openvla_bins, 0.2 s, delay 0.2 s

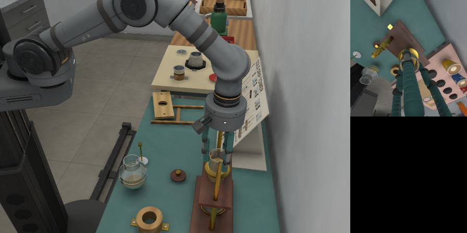R 122 119 825, -1 80 60, 99 10 -12, 54. Base. Camera 1564, 0 -80 -60

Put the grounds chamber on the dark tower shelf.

128 133 132 128 128 128 92 128 128 128
